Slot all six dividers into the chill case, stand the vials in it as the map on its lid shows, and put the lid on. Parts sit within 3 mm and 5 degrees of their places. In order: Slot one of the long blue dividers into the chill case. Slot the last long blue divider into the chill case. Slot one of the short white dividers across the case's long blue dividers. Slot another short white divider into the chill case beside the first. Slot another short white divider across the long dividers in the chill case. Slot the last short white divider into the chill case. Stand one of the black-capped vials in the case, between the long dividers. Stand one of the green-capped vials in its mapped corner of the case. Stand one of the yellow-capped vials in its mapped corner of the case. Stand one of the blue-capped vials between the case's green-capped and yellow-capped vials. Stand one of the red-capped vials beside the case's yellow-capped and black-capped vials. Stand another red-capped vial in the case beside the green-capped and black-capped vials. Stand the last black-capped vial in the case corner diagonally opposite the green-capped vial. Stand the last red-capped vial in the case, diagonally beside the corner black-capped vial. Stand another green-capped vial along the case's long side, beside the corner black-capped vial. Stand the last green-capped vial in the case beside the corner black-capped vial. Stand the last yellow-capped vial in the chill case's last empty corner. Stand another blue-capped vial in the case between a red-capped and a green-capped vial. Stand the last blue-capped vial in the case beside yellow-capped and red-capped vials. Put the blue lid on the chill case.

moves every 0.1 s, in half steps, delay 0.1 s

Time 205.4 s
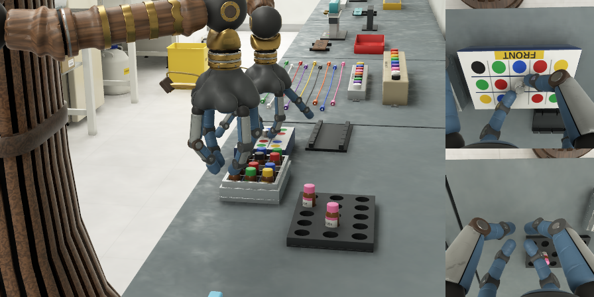C518 R499613576500600500584500554028t500476679i524500679m500524679r476500679e397544553 L525640718500600500447500585027t500523679i646500658m500477679r354500658e502518806

hold
Lt500495500m500505500
hold
Lt500495500m500505500
Lt500495500m500506500
Lt500495500m500505500
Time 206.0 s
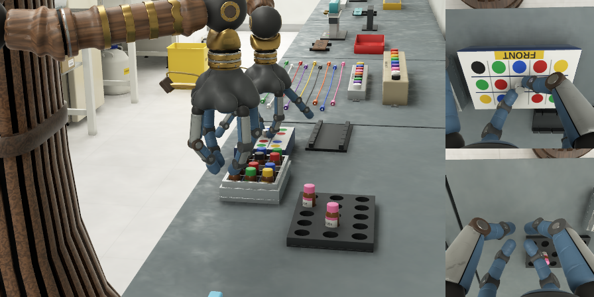C518 R499613576500600500584500554028t500476679i524500679m500524679r476500679e397544553 L525640718500600500447500584017t500518679i646500658m500482679r354500658e502518806

Lt500499500m500501499
Lt500492495i497500502m500513492r503500503
Lt500484489i494500505m500525483r507500506
Lt500478485i492500506m500533476r507500506
Li492500506m500532477r508500506
L498484498t500480487i492500506m500532478r508500506
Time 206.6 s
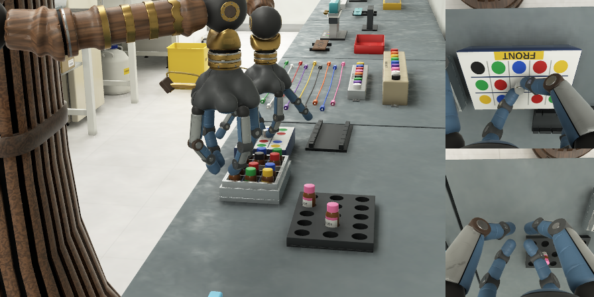C518 R499613576500600500584500554028t500476679i524500679m500524679r476500679e397544553 L525640718500600500447500585011t500515678i641500662m500484678r359500662e502518806

L497458496i492500505r508500506
L496432484i492500505r508500505
L494416469i492500505r508500505e525464494
L491416451500500502500i492500505r508500505e533468477
R498498500 L489426437i492500505r508500505e535480461
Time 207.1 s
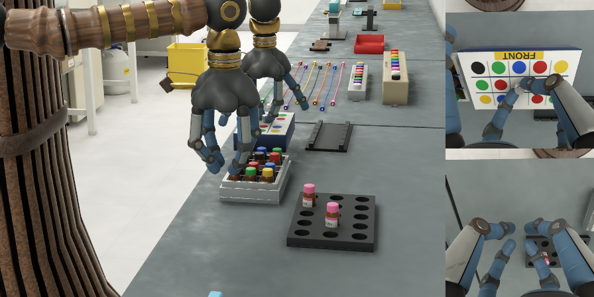C518 R499613576500600500584500554028t500476679i524500679m500524679r476500679e397544553 L524627714501600500446500584011t500515678i629500670m500484678r371500671e505513807

L487448423i491500504e535498443
L486474409i492500504r503500502e534512425
L485492403e529522413
L482496401e524524410
L483498401r499500499e522522408
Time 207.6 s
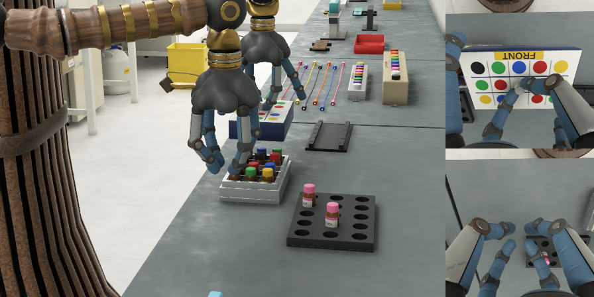C518 R499613575500600500584500554028t500476679i524500679m500524679r476500679e397543553 L521615691499600501446499584011t500515678i617500676m500484678r378500675e514513790

L483498403498502498500e518518407
L483500405e512516408
L483502407r502500501e508516408
L486512425e502516423
L492526455
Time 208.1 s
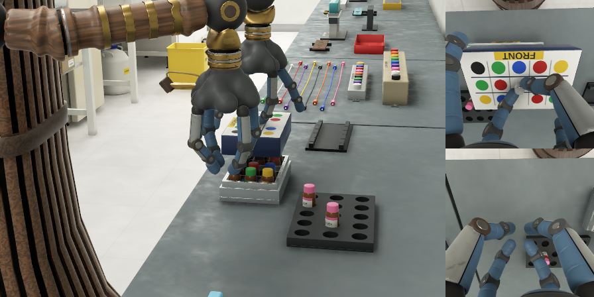C518 R499613575500600500584500554028t500476679i524500679m500524679r476500679e397544553 L517616663499600501447499585011t500515678i616500677m500484678r378500675e518518763

L496526482
L498512498
hold
L499496504
hold
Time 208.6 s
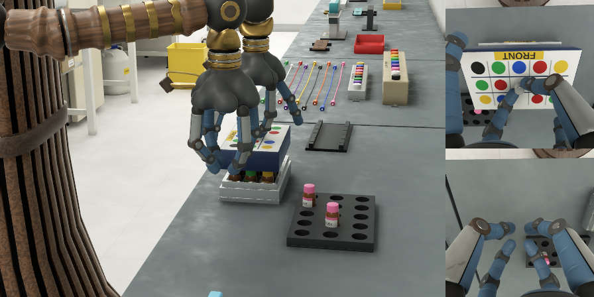C518 R499613576500600500584500554028t500476679i524500679m500524679r476500679e397544553 L516621656500600500447500585011t500515678i616500677m500484678r380500676e517521757

L498504502
L500518502
L501526504
L499524504
L498516502
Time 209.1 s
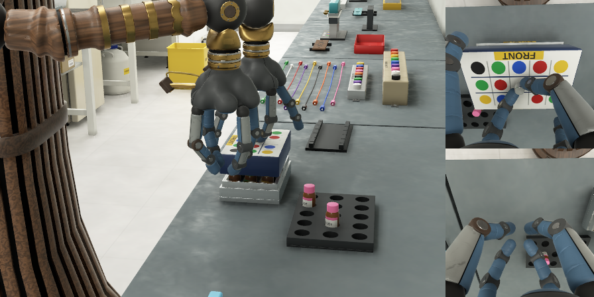C518 R499613575500600500584500554028t500476679i524500679m500524679r476500679e397544553 L516625656500600500447500585011t500515678i616500677m500484678r380500676e516523756

L496510503
L496508503
L498510502
L498512502
L498514502e499502494
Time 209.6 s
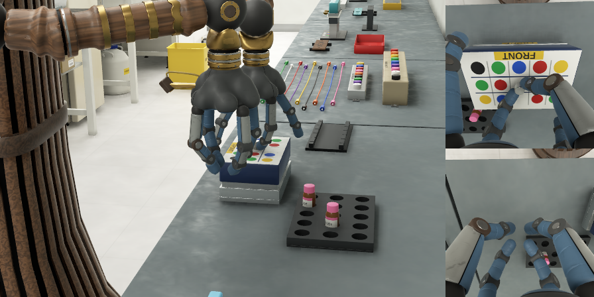C518 R499613575500600500584500554028t500476679i524500679m500524679r476500679e397544553 L516629656500600500447500585011t500515678i616500677m500484678r380500676e515525755

L498512502e501500494
L498508502
L498504502
L498502502
hold
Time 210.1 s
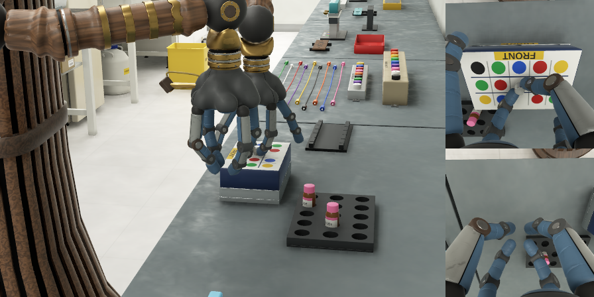C518 R499613575500600500584500554028t500476679i524500679m500524679r476500679e397544553 L516632656500600500447500585011t500515678i616500677m500484678r380500676e514526755

hold
L498500502t500490494m500517490
L498498502t500499500m500501500
Lt500501500m500499500
Lt500501500m500498500
Lt500502499m500498499
Lt500502499m500498499
Lt500509500i512500494m500491500r489500494
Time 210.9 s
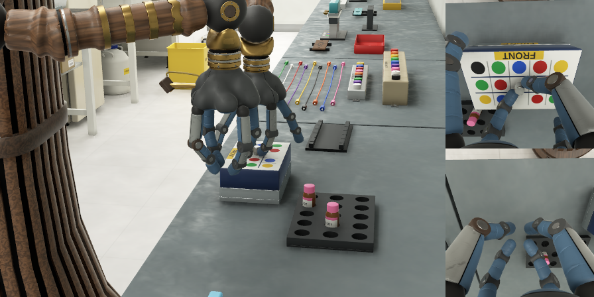C518 R499613575500600500584500554028t500476679i524500679m500524679r476500679e397544553 L516632656500600500447500585017t500518678i616500677m500482678r380500676e514526755

Lt500514501i517500491m500486501r485500491
Lt500517501i520500488m500483501r482500487
L496494503i516500489r487500490
L497474505i513500490r490500492
L499452506t500502500i509500493r492500494
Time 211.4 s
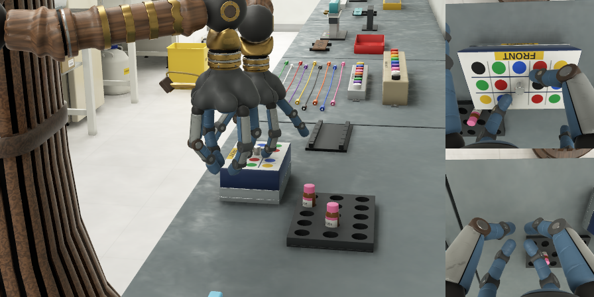C518 R499613575500600500584500554028t500476679i524500679m500524679r476500679e397544553 L516631656500600500447500585052t500536679i638500664m500464679r361500663e514526755

L498438518t500501500i506500495
L497436539m500499500e516468540
L497448565r499500499e510468561
L499462585i501500499e503472578
L499468593i502500498e496476585
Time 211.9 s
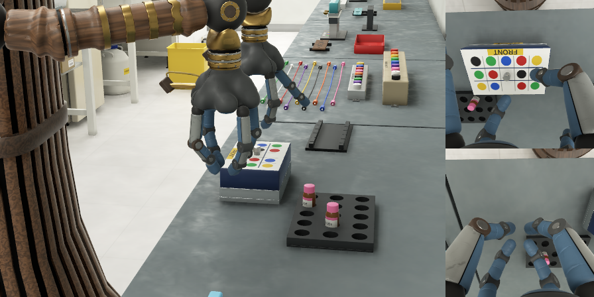C518 R499613575500600500584500554028t500476679i524500679m500524679r476500679e397544553 L516616667500600499447501585056t500538679i644500659m500462679r356500659e517519766

L497470595e492474586
L497470593e489470584
L497470593
L499470593
L498470589
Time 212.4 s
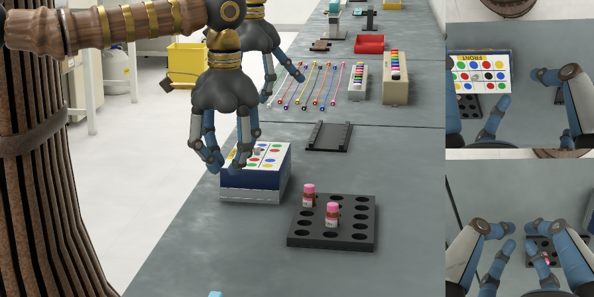C518 R499613575500600500584500554028t500476679i524500679m500524679r476500679e396544553 L516607692500600499447501585056t500538679i644500659m500462679r356500659e514511791

L498476575502500500500
L497484555e489472540
L498492529
hold
hold
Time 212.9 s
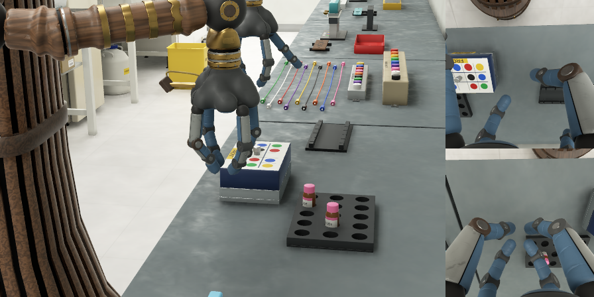C518 R499613576500600500584500554028t500476679i524500679m500524679r476500679e397544553 L515602707501600499447501585056t500538679i644500659m500462679r356500659e509504807

L498498500
hold
hold
hold
hold
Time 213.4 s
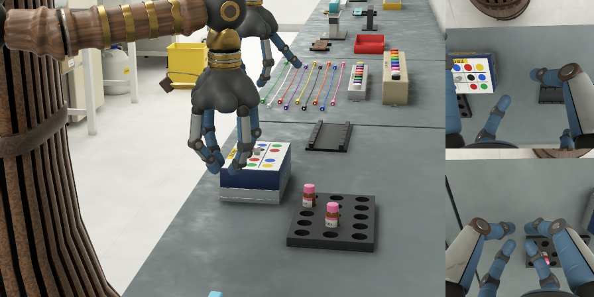C518 R499613575500600500584500554028t500476679i524500679m500524679r476500679e397544553 L515602707500600500447500585056t500538679i644500659m500462679r356500659e509504807

hold
hold
hold
hold
hold
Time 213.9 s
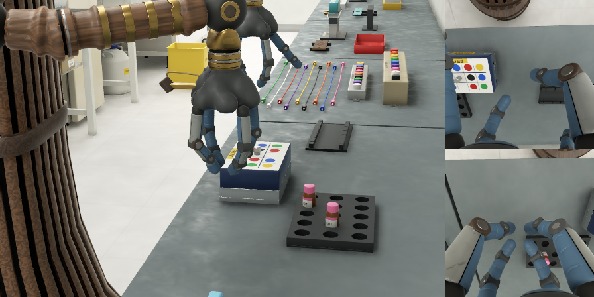C518 R499613575500600500584500554028t500476679i524500679m500524679r476500679e397544553 L516602707500600500447500585056t500538679i644500659m500462679r356500659e509504807

hold
hold
hold
hold
hold
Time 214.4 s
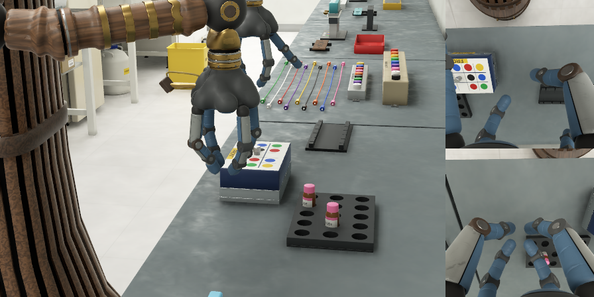C518 R499613575500600500584500554028t500476679i524500679m500524679r476500679e397544553 L515602707500600500447500585056t500538679i644500659m500462679r356500659e509504807

done
